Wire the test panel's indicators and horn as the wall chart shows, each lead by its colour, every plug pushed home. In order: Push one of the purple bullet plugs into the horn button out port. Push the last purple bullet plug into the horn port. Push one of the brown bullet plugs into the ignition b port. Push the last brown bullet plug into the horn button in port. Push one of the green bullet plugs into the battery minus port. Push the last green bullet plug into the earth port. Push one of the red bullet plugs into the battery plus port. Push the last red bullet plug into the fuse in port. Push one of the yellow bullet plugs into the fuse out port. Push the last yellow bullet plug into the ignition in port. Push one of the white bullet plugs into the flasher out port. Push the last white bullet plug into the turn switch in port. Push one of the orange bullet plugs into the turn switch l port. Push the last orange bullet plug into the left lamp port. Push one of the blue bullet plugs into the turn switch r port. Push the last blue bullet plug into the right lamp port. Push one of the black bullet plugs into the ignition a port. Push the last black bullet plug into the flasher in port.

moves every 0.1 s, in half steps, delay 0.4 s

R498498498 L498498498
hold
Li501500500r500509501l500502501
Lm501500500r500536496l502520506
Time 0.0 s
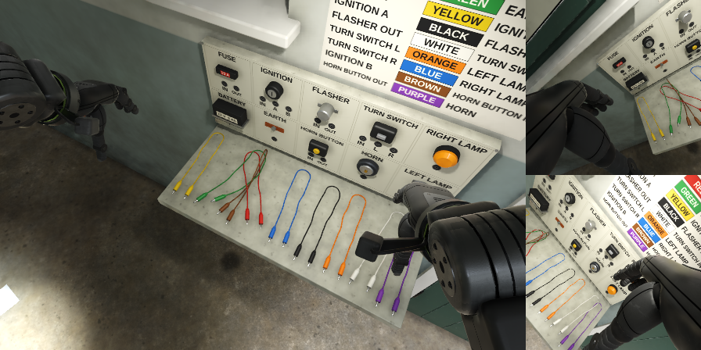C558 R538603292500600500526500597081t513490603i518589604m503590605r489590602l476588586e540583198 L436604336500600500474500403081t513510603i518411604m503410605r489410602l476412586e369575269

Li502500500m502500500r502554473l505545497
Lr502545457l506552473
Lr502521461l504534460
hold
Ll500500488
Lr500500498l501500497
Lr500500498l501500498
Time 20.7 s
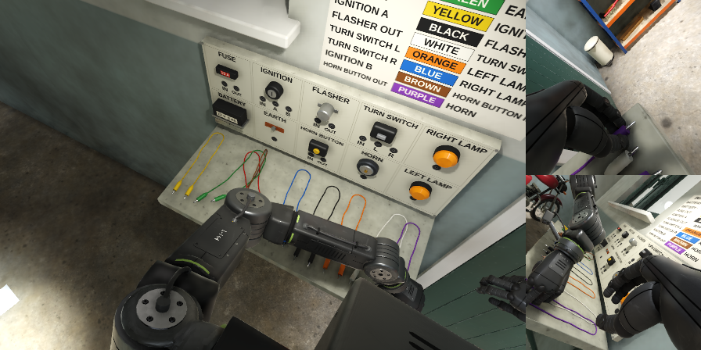C558 R604673289474587543436451560021t513523605i520556606m505556605r492534556l482533550e621639186 L573714291500600500413500549007t513472605i519453606m506453605r492466552l483467548e483654322

R484500501500496500500 L500444500507506493500
R476500504500490500500 L500440500521518484500e496468522
R472502505500486500500 L500444498536530473500t501485495i499507497r500499498l500499499e492468523
R474502506500482500500 L502456498547540464500
R476502506500480500500 L502464498553544461500
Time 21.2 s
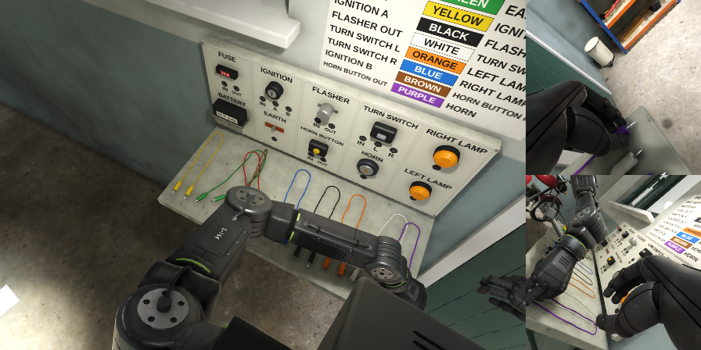C558 R604674289474587543436451560021t513523605i520556606m505556605r492534556l482533550e621639186 L573711291501600501413500549007t513472605i520452606m505452605r492466550l482467545e483654322

R478502504500480500500 L502470498555544461500
R476502504500480500500 L502472500555544461500r500499499l500499499
R476502504500480500500 L504474500553546459500
R476502506500480498500 L504476502553546459500
R478502506500480498500 L506478503553544461500
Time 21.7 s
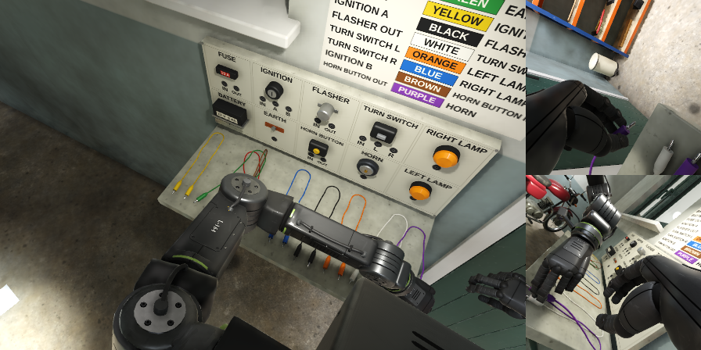C558 R599674290469586539430451552021t513523605i520556606m505556605r492534556l482533550e620642189 L575700292525593526427500569007t512472605i521453606m505452605r492465548l482466544e481648326

R478502506500480500500 L509480505553544461500
R476502504500482500500 L511480507549540463500
R474502504500484500500 L513480509543536466500
R476502504500488500500 L515480509534528475500
R482502504 L515482511523518484500
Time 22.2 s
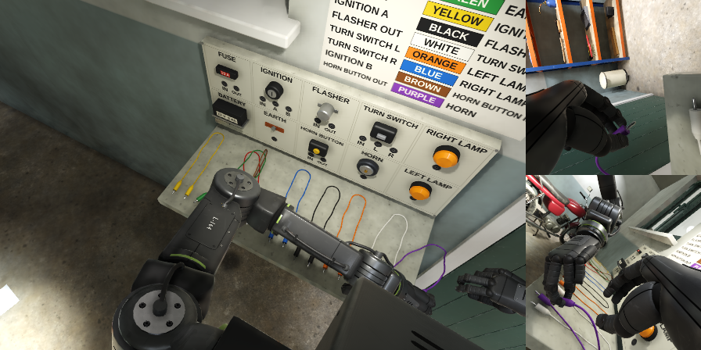C558 R595675291464587534423451541021t513523605i520556606m505556605r492534556l482533550e620647195 L578695293560567544452487587007t512472605i521453606m505452605r492465547l482465543e477647328

R488500501 L511488507511510491500
L504492504
L500496500502502498500
hold
R498498500
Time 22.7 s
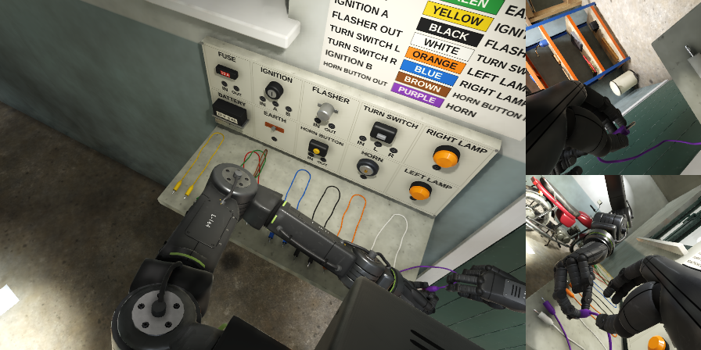C558 R590676292460587531420451534021t513523605i520556606m505556605r492534556l482533550e619649200 L582690295581541542467471590007t512472605i521453606m505452605r492465547l482465543e476645330

hold
R496502500 Lt502485494r500499500
R492510503
R487520507502500500500
R483528510
R481534512504502500500
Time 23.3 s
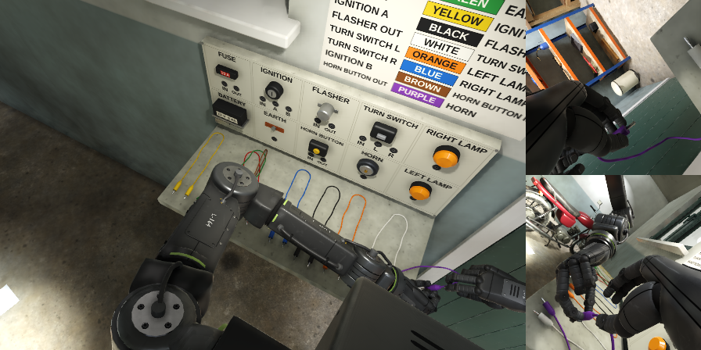C558 R590676292460586531420451534021t513523605i520556606m505556605r492534556l482533550e619650200 L582689295582539542468470590007t512472605i521453606m505452605r492465547l482465543e476644330

R481536512502502500500
R483532512
R487524507
R488516505t500506500i500494500m500495500
Re501500506
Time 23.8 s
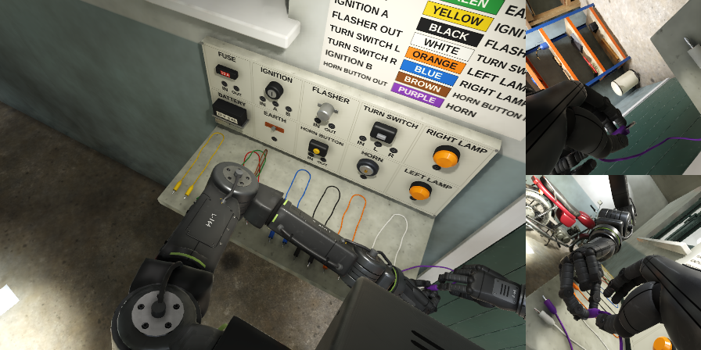C558 R588679293460586531420451533021t513523605i520556606m505556605r492534556l482533550e618652201 L582689295582540542468470590007t512472604i521453606m505452605r492464547l482465543e476644330

Ri500493500m500494500
Rt500505500i500493500m500494500
Rt500506500i500493500m500494500
Ri500493499m500494499
Rt500501499i500498499m500494500
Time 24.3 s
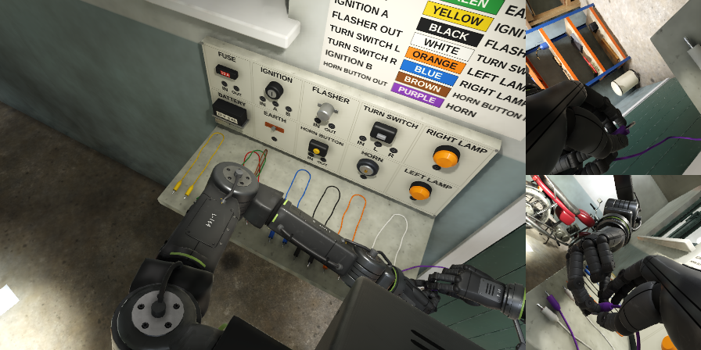C558 R586685296460586532420450534017t513525605i520553606m505554606r492534556l482533550e616655203 L582689295582540542468470590007t512472604i521453606m505452605r492464547l482465543e476644330

Rt501508498i499495498m500498499r500500499
Rt502513496i498494498m500498498r500500498l500500499
Rt502514496i498493498r500500497l500500498
Rm500497498 Lt503485495i498508497m500506498
Rr500500498l501500498
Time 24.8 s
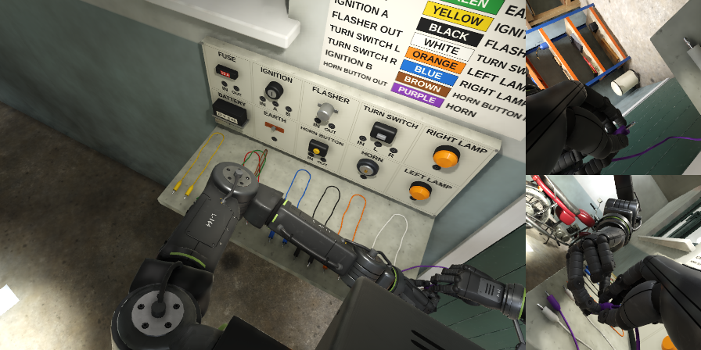C558 R586685296460586532420450534006t512528606i521546606m505546606r492534556l482533550e616655203 L582689295582540542468470590007t512472604i521453606m505452605r492464547l482465543e476644330

Rr500500498l501501498 Lt501492498i499504499m500503499
Lt499500500i501500500m499500500
Rr500500498l500500498 Lt499501500i500499500m499499500
Lt500501500i500498500m500498500
Rm499496498r500500498l500500498 Lt500501500i499498500m500498500
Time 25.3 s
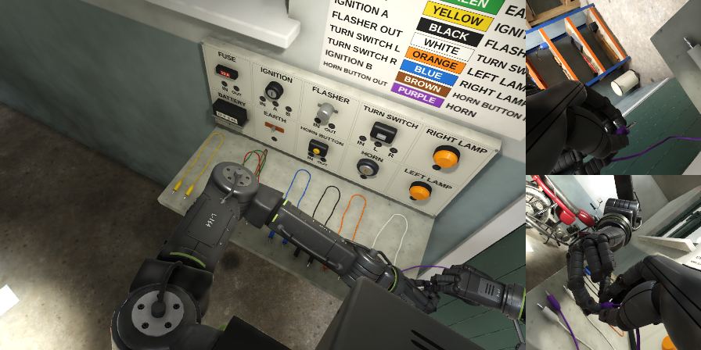C558 R586685296460586532420450534004t512529605i521546606m506546605r492534553l482533548e616655203 L582689295582539542468470590007t513472605i520453606m505453606r492464547l482465543e476644330

Lt500502500i500497500m500497500
Rr500501498l500501498 Lt500506499i500493499m500493499r500502502l500500501
Lt500505499r500503503l500502505
Lt500502500m500496500r500502505l500501503
Lt500499500i499498500
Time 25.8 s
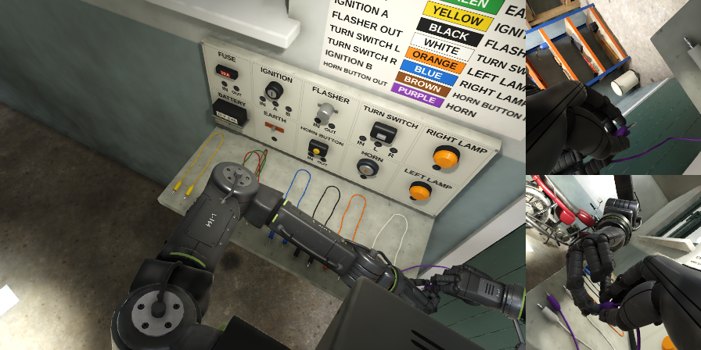C558 R586686296460586532420450534004t512530605i521546606m505546605r492533550l482534545e616655203 L582689295582540542468470590011t513474605i521451606m505451606r492464547l482465543e476644330

Ri498492497r500501499 Lr500500503l501501502
Ll501501503
L494496497r500500502
L487494493r500500502
L479490490l500500501
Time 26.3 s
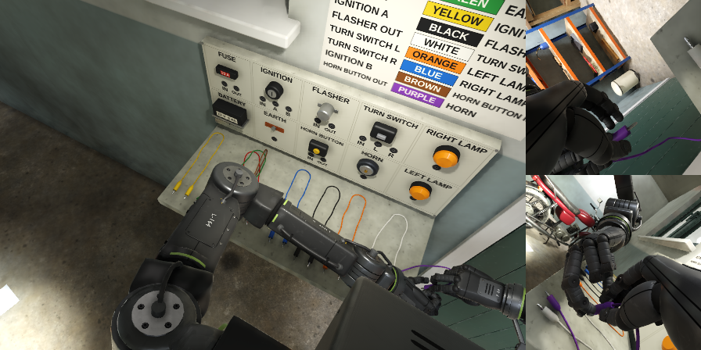C558 R586686296460586532420450534004t512530605i521546606m505546605r492534548l482535543e616655203 L582689295582540542468470590022t513479605i520444605m505444605r492466552l482466546e476644330

Rt503511496r499501499 L471486487r500500501
R500498498 L465490491498498502500
R502496496 L458502498493494507500
R505496493500504500500 L454514506483488516500
R507494493500508500500 L455518510470480527500
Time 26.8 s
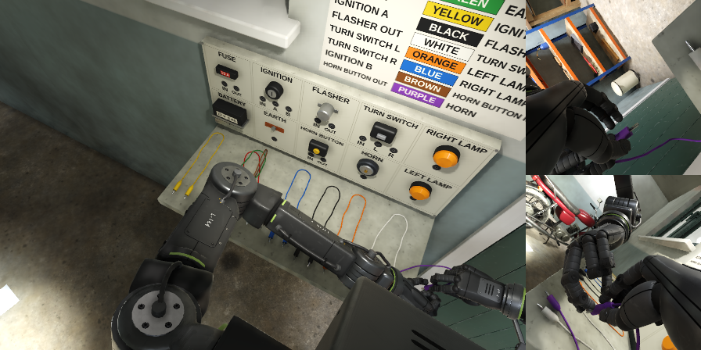C558 R586686296460586532420450534004t512530605i521545606m505546605r492535548l482535543e616655203 L581689295582540542468470590021t513478604i520443605m505444605r492466554l482467549e475644330

R509494493500512500500 L459518512461474538500
R507494493500512500500 L465516511456470542500
R505494493500514500500 L471516511454468544500
R505496493498514500500 L475514510452466547500
R505494493498514500500 L477514510452466547500
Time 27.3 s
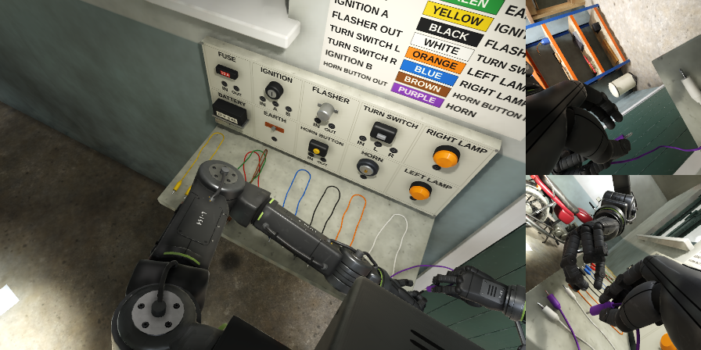C558 R587685295461586533421450535004t512530605i521545606m505546605r491536547l482535543e616654202 L573690294576549543465475590021t513478604i520443605m505444605r492466555l482467550e469644331

R505496493498514500500 L479514510452468545500
R503496494500514500500 L483514510454468544500
R503494494500514498500 L485514509454468544500
R503494494500514498500 L487516509454468542500
R505494493500512500500 L489518507457472540500
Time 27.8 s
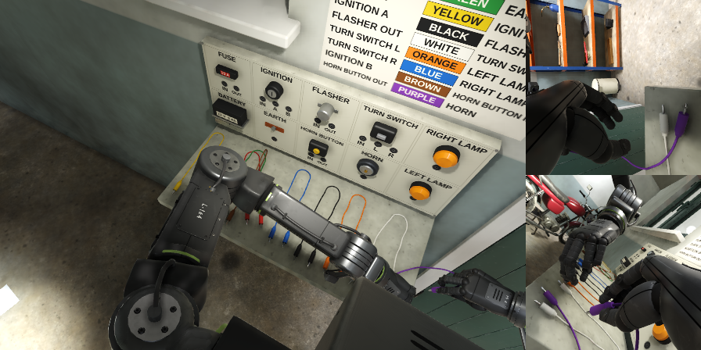C558 R589684294464586536425451543004t512530604i521545606m505546605r491536547l482535543e617652197 L566695297545582535449492586021t513478604i520443605m505444605r492466555l482467550e472636334

R505496493500510500500 L488520505465476531500
R506496495t504511497i497492497 L490524505478484520500
R504496496500504500500 L492524503487490511500
hold
R498498498
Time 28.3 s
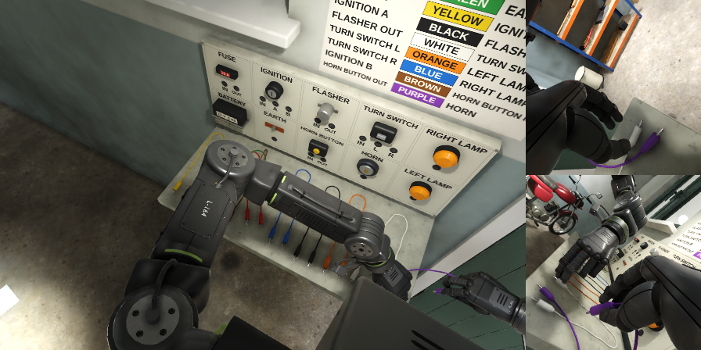C558 R590684293468586539429451551004t512530604i521545606m505546605r491536547l482535543e617650193 L562699298510599510432500573021t513478604i520443605m505444605r492466555l482467550e476633334

hold
hold
hold
hold
Rt503513496 L496508500500502500500
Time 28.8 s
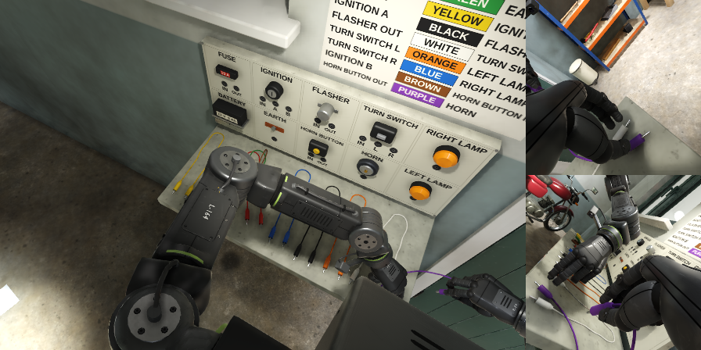C558 R592683292469586540431451553004t512529605i520545606m505545605r491536547l482535543e618649191 L560703298500600499426501568021t513478604i520443605m505444605r492466555l482467550e476636333

L496518500
Ri498491496 L496530502500504500500
L498536500500506500500
L498540502e509516491
L498540500e509520489
L496532500502502500500e505516491
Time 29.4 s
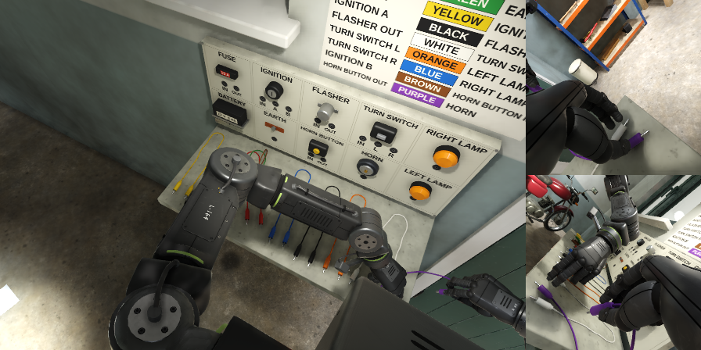C558 R591683292469586540431451553004t512529605i520546606m505546605r491536547l482535543e618649191 L560704299500600500427500568021t513478604i520443605m505444605r492466555l482467550e476637333

L496522498t500498500i500502500m500503500e503514494
L498514498t500495500i500504500m500505500e504508496
L498508498m500505500
Lt500496500i500504500m500505500
L498502500t500496500i500504500m500505500
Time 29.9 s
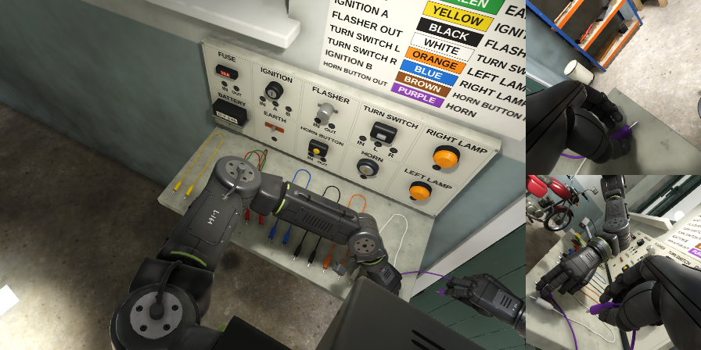C558 R591683292469586540431451553004t512530605i521545606m505546605r491536547l482535543e618649191 L560712299500600499429500570021t513478604i520443605m505444605r492466555l482467550e478641331

Li500504500m500505500
Lt500499500i500504500m500501500
Li500504500
L496502500i500505500m500499499
L496494500t500494499i500501500m500503499
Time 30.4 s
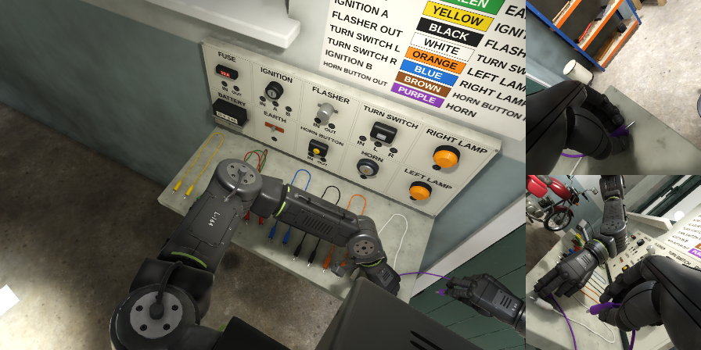C558 R591683292469586540431451553004t512530605i521545606m505546605r491536547l482535543e618649191 L560714299500600500429500571011t513474605i520449605m505451606r492466555l482467550e478642330

R496498500 L496482500t501489497i499502499m500506498r500500499l500500499
R490496505 L496462500t501485495i499504497m500508497r500500497l501500498
R481492510 L492442503502500498500i499506497
R470486521500498498500 L483420510511508489500m499508497l501500498
R458484528500494498500 L471408515522516478500i499507498r500500498l500500498e450440529
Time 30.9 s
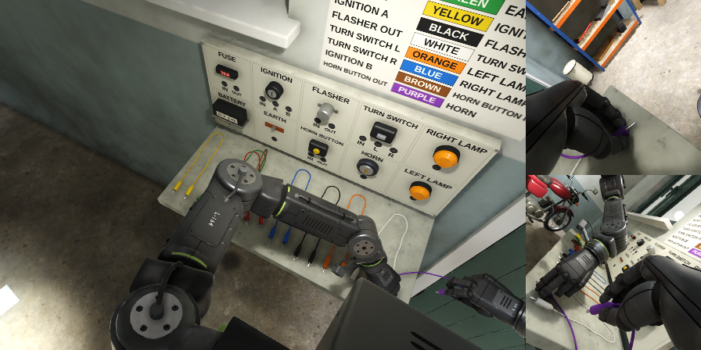C558 R591683292469586540431451553004t512530605i521545606m505546605r491536547l482535543e618649191 L560714299500600500429500571009t513474605i520452606m505451605r492466555l482467550e478642330

R451480535500490500500 L464412519533524467500r500500498l500500498e438440528
R449480537500488500500 L460428520541528460500e432452520
R449480537500486500500 L458444522542530456500r500500498l500500498e421466513
R451480537500484500500 L454452524544530456500
R451480537500484500500 L450458527546530456500
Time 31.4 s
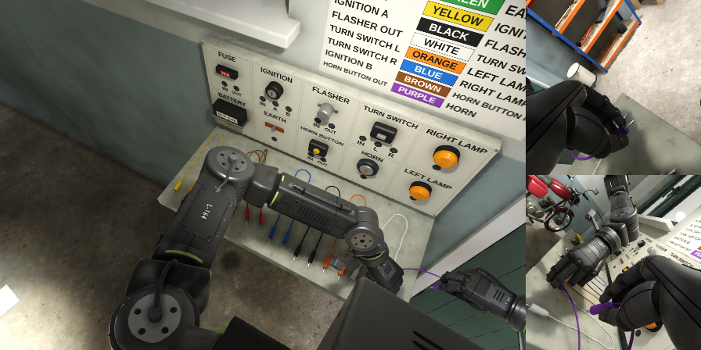C558 R588682295469587539430451552004t512530605i521545606m505546605r491536547l482535543e618650194 L558702301505600506432500573007t513471604i520452605m505452606r492467552l483467547e473635334

R451478539500484500500 L445462531546530456500r500499498l500499499
R449480539500486500500t502513496i497490497 L441466535546532456500
R449480537502486500500 L437468540546532456500
R451480537502486500500 L432470546544530456500
R451480535500486500500t502511497i498491496m500498499e492504563 L428474551542530458500m500508496r499499499l500499499
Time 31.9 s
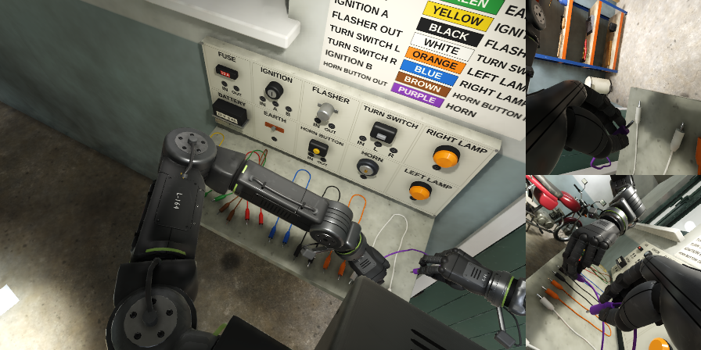C558 R577678303465587536425451545004t512530605i521545606m505546605r491536547l482535543e617654206 L551689307539587531447493585007t513472604i520452605m505453606r492467549l482467545e456627337

R457482532500490500500 L426476553537526465500
R460484528500492500500 L427478559530518471500e477370494
R470486521 L435480556520510480500e489388493
R477490514 L448484545e483434488
R487494507 L466492525e483470489
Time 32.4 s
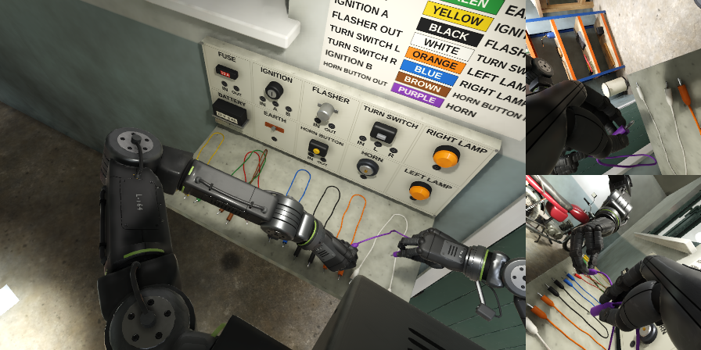C558 R567674311461587532421451536004t512529605i520545606m505546605r491536547l482535543e614657219 L538681316571556542463479591007t513472604i520452605m505453606r492466548l482466544e433621333

R492496503 Le489490495
hold
hold
Rt504511496m500496498 L500498500
hold
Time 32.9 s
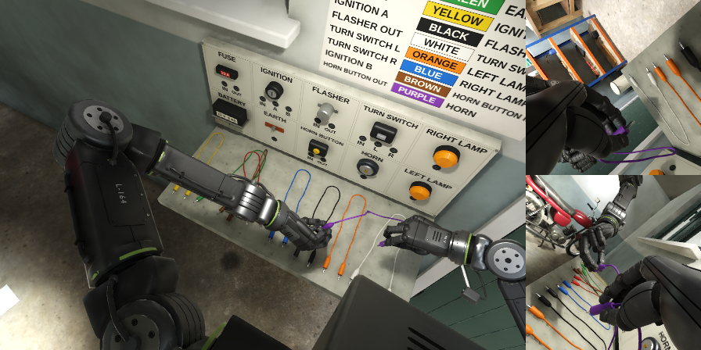C558 R561672316460587530419451534003t511530605i521544606m505546605r491536547l482535543e613657226 L527677325582539542468471590007t513472604i520452605m505453606r491465547l482465543e427603330

hold
hold
hold
hold
R502500498 L502500496
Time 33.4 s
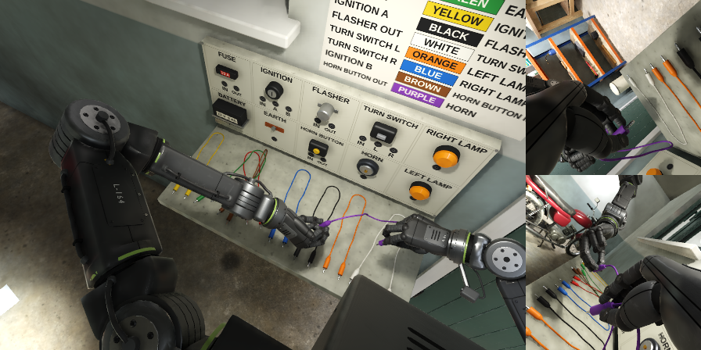C558 R560671316460587530420451534003t511530605i521545606m505546605r491536547l482535543e613657226 L525677327582540542468471590007t513472604i520452605m505453606r491465547l482465543e427603330

hold
hold
hold
hold
B500505500
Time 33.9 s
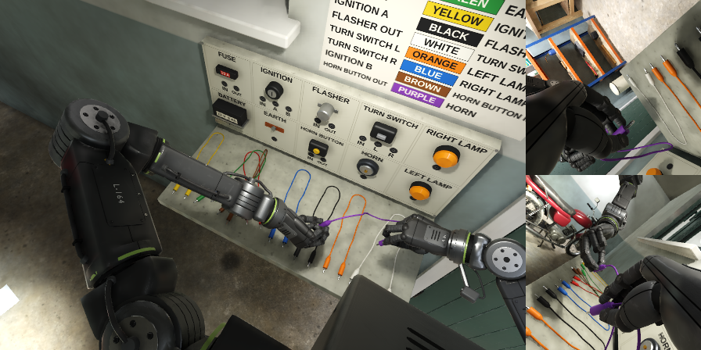C558 R560671316460587530420451534003t511530604i521545606m505546605r491536547l482535543e613657226 L525677327582540542468471590007t513472604i520452605m505453606r491465547l482465543e427603330

B500516500
Rt505511497m500497499 B501529500
R490498503500500498500 B501541500
L490500505 B501550500
B501556500
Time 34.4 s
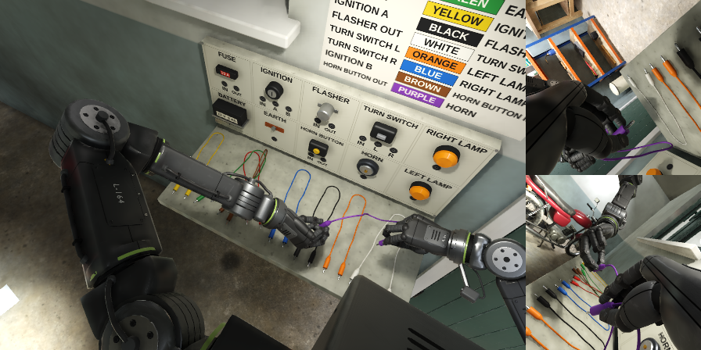C558 R560672317460586531420451534003t511530604i521545606m505546605r491536547l482535543e612657226 L525677327581540542468470590007t513472604i520452605m505453606r491465547l482465543e426603330

B502560500
B501560500
R500500498t504512496 B501556500
B501550500
Lt502487496i498507497m500509495r500499500 B501542500
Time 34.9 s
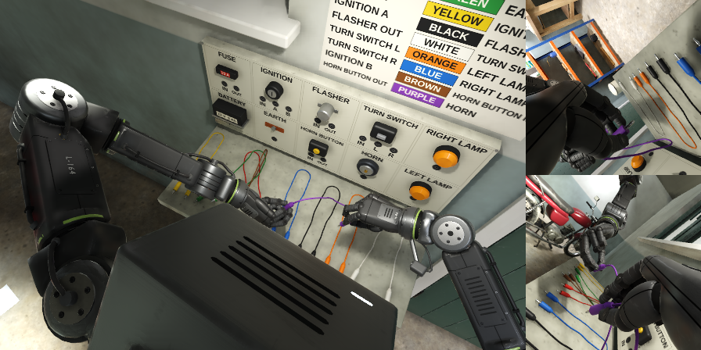C558 R541672328461587531419451534004t512529605i521545606m505546605r491536547l482535543e593657238 L506677338582540542468471590007t513472604i520452605m505453606r491465547l482465543e407603342

B501530500
B501517501
Rt504513496i497490496m500496498
hold
Rt504514496i496490496 Lt500487496m499507497
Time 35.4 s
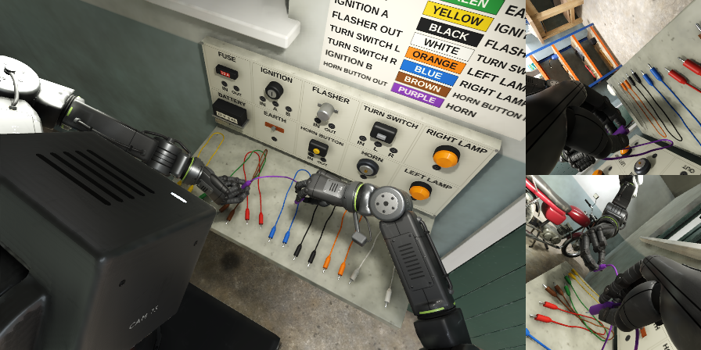C558 R514672343461587530419452534004t513530605i521545606m505546605r491536547l482535543e569657252 L480677354582539542468471590007t513472604i520452605m505453605r491465547l482465543e383603356

hold
hold
hold
hold
hold
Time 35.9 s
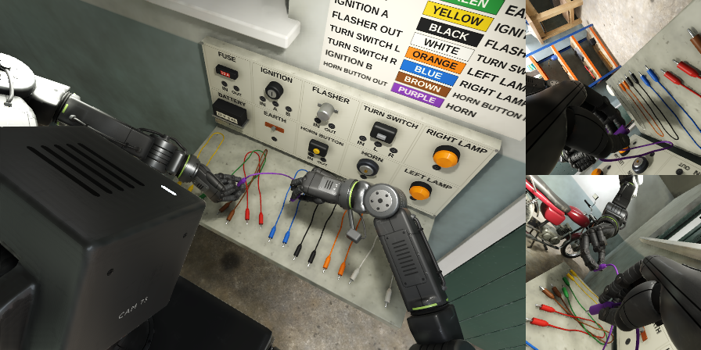C558 R513672344460587531419451533003t513530605i521545606m505546605r491536547l482535543e565657254 L478677354582540542468471590007t514472605i520452605m506454605r491464547l482465543e379603358

hold
hold
R505498510503498492500
R510496519509494483500
R510502525517488466500
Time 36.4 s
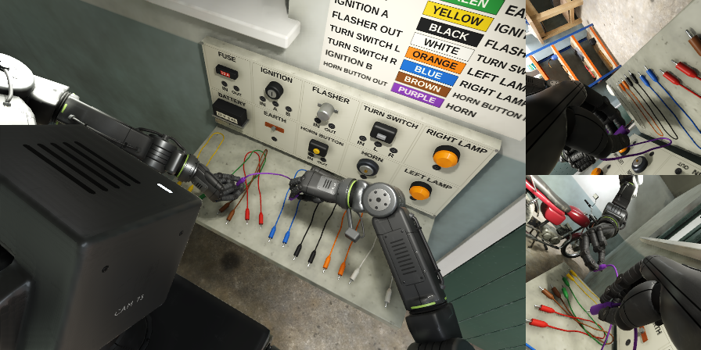C558 R513672345460587531419451533004t513530605i520546606m505546605r491536547l482535543e565657254 L478677355582540542468471590007t514472605i520452605m506454605r491464547l482465543e379603358

R510508525526484449500
R508514521531482439500t502514495
R506516520532480435500t502515495
R506520518532480435500 Lt499487496i499506498m499507496
R506524518534480435500
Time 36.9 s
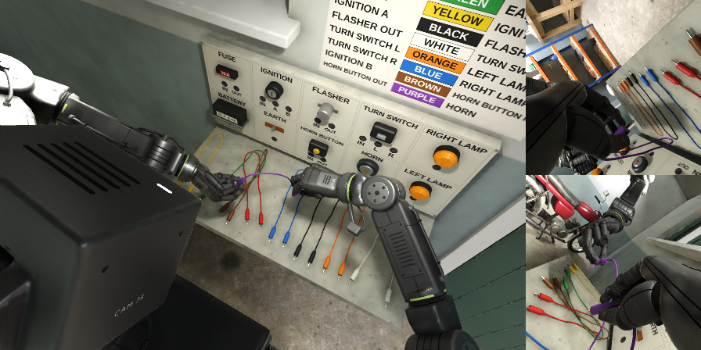C558 R515672348470589534413460527004t513530605i520546606m505546605r491536547l482535543e565656257 L478677355582540542468471590007t514472605i520452605m506454605r491464547l482465543e379603358

R506526518534480435500
R506530518532480435500
R508530517532480435500
R508532517532480435500
R508534517532478437500
